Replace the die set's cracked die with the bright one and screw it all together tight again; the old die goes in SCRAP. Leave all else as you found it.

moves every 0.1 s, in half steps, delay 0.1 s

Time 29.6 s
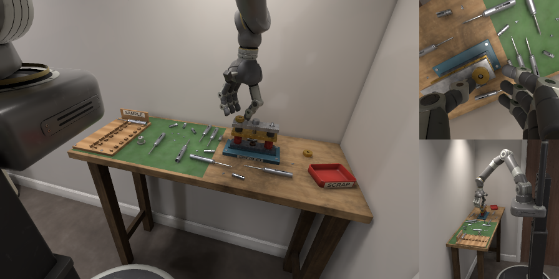C530 R528571427497600503429495571044t500463676i530530678m500530678r470530678e494436362

R440502505t500507499
R442504471
R467504446t500503500
R501500444t500500501
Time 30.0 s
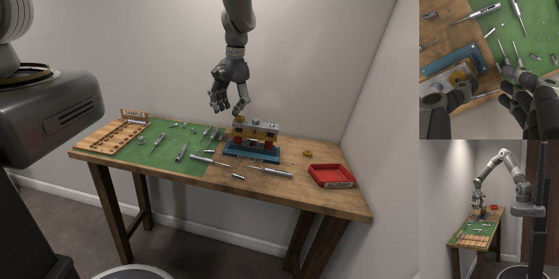C530 R517571426497600503429495570035t500472675i530530678m500530678r470530678e491431361

R530500456t500497501
R549500475t500494501
R556500505t500491502
R554502535t500489502
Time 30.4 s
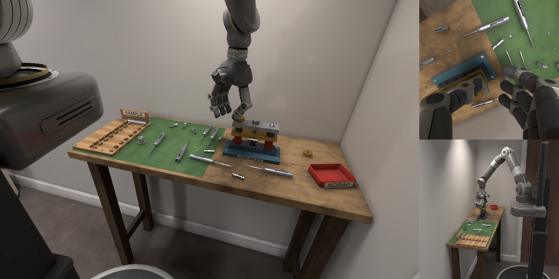C530 R525571419496600503430495571035t500472675i530530678m500530678r470530678e493432357

R527506555t500491502
R495508554
R464504540
R445504521t500501501
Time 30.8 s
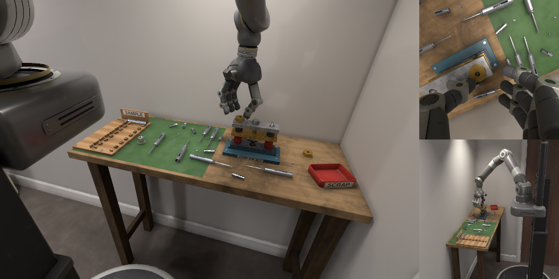C530 R526570430497600503429496570047t500461677i530530678m500530678r470530678e493435363

R441506489502500502500t500504500
R443508457t500508500
R468508428t500505500
R515502439
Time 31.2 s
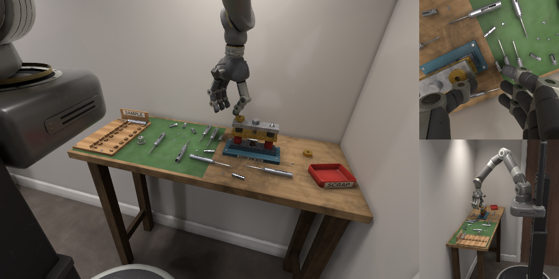C530 R517571424497600504428495569036t500471676i530530678m500530678r470530678e490430361

R544502463
R556502491t500494501
R555502523t500492502
R541504550t500493501
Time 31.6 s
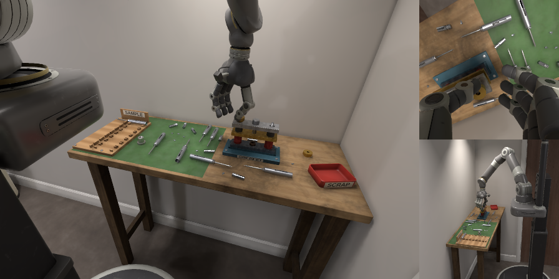C530 R526570420497600504430495571039t500468676i530530678m500530678r470530678e493432357

R509508558t500496501
R477506551
R452502529t500502500
R438504503t500506499
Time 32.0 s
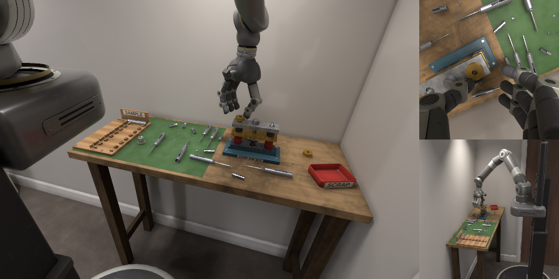C530 R525570431498600504428495570046t500461677i530530678m500530678r470530678e493434363

R442506469t500507499
R456506438t500505499e494480468
R503500440
R533502454
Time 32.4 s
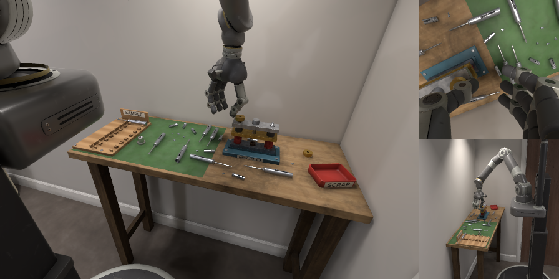C530 R518571422497600504429495570035t500472675i530530678m500530678r470530678e490430359

R551502481t500496501
R558500505t500493502
R545502513t500492503
Rt500493502
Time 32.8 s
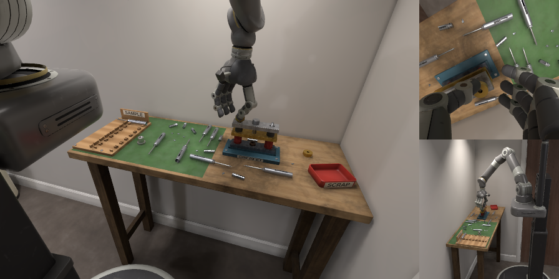C530 R526570420497600504430495571036t500471675i530530678m500530678r470530678e493432356

R500506504t500494502
hold
R500502506
R505502524
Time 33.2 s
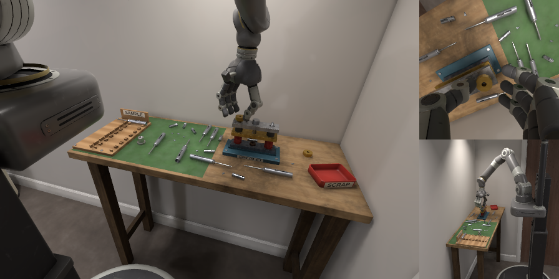C530 R527571421496600504429495570043t500464677i530530678m500530678r470530678e494433357

R506500544t500501500
R489500551t500504500
R466500544t500506499
R447500519t500509499
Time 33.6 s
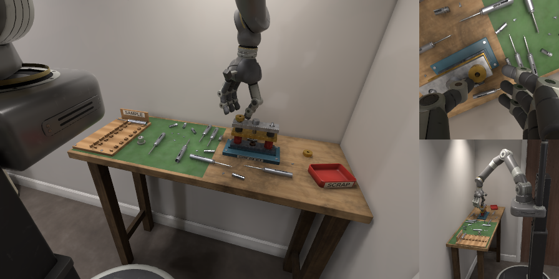C530 R528571429497600504429495570047t500460678i530530678m500530678r470530678e494435362

R437502492t500510498
R448506459t500508499
R477500445t500503499
R511498449t500499500
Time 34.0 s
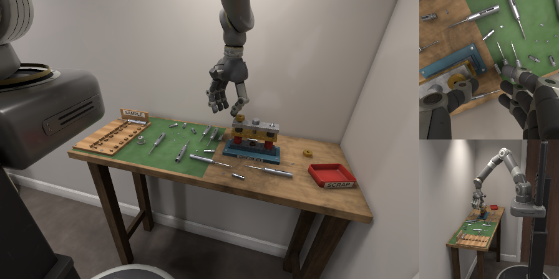C530 R517571424497600504429495570036t500471676i530530678m500530678r470530678e490430360

R532500462t500497500
R547500483t500494501
R556500507t500491502
R550504537t500490502
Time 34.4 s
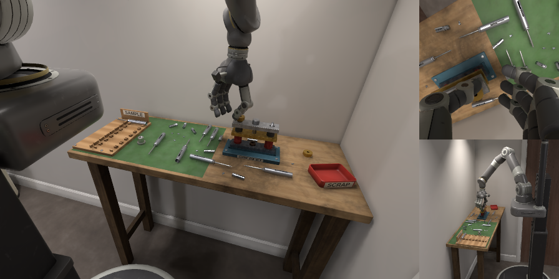C530 R525570419497600504430495571036t500471675i530530678m500530678r470530678e492431357

R525508555t500492502
R491508553
R466506542
R449506521t500502501
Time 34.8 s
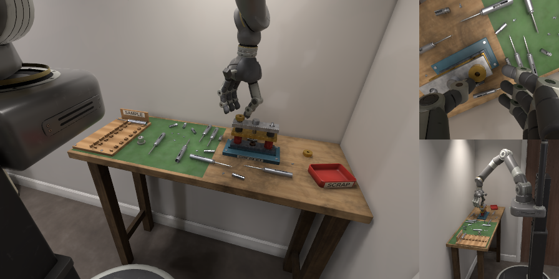C530 R527570429497600504429495570046t500461676i530530678m500530678r470530678e493435363

R440508493t500504500
R448508461t500505500
R473506439t500501501
R511502445
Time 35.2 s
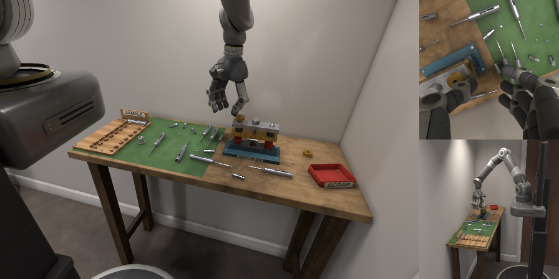C530 R517570426497600504428495570039t500468676i530530678m500530678r470530678e489430361

R536502460
R549500485e525516481
R554500507t500497500
R543508510496498496500
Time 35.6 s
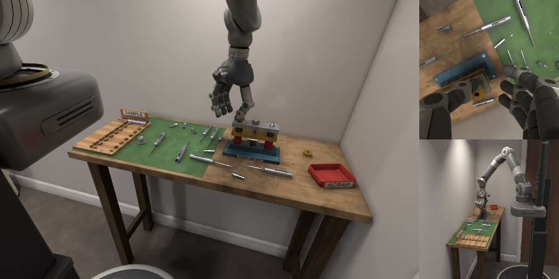C530 R524570419496600504430495571041t500466677i530530678m500530678r470530678e493432356

R522512501492498492500
R506506496
hold
Rt500501500
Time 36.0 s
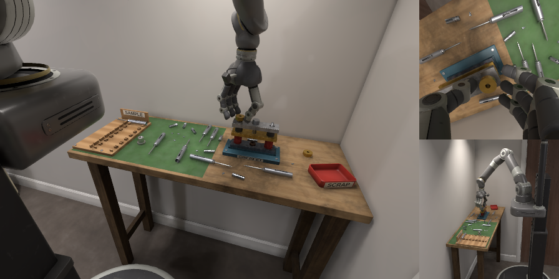C530 R528572419500600500429500570040t500467676i530530678m500530678r470530678e493433359

hold
Rt500505500i500496500m500496500r500496500
Rt500512500i500489500m500488500r500489500
Rt500504499i500498500m500498500r500499500
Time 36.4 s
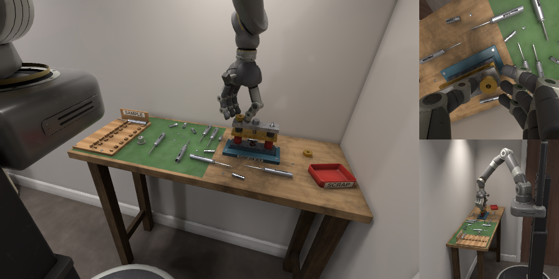C530 R528572419500600500429500570032t500471676i530527678m500527678r470526678e493433359

Rt500503500i500498500m500498500r500498500
Rt500502499i500499500m500498500r500499500
Rt500506498i500496499m500496499
Rt500509498i500495499m500495499r500496499
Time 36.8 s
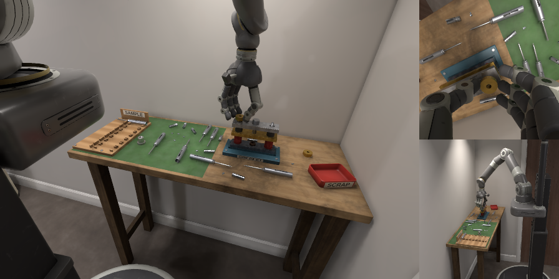C530 R529572419500600500429500570028t500473676i530523678m500525678r470524678e493433359

Rt500510497i500496499m500495498r500496499
R500500500500498500500m500494498
R498498500500486500500
R498496502500472500500t500507498
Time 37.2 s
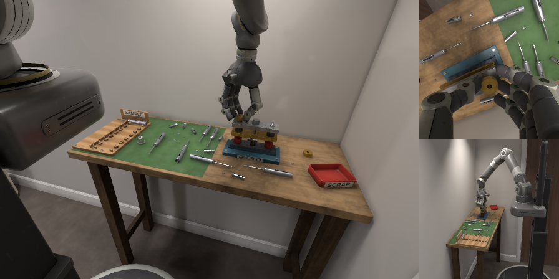C530 R529572419500600500426500567027t500475676i530520677m500525678r470520677e493433359

R498492502500464500500
R498484500500464500500
R503470490500478500500i500499500m500492498
R513462475500492500500
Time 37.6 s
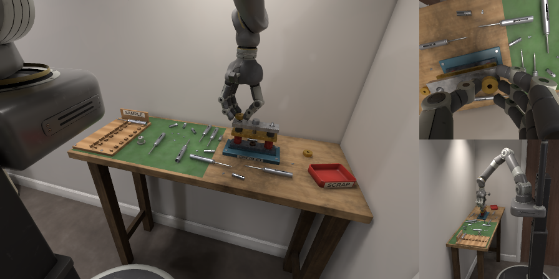C530 R529568418500600500412500548027t500476675i530520677m500526679r470520677e493431356

R527476448
R540498426500498500500
R545520415
R545534415500498500500
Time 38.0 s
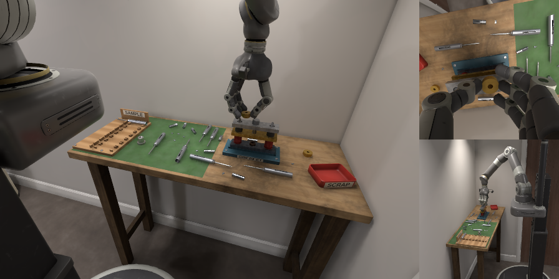C530 R535566406500600500412500547027t500476675i530519677m500526679r470520677e494429347

R543544417
R544550419500498500500
R542556422
R538562424500498500500
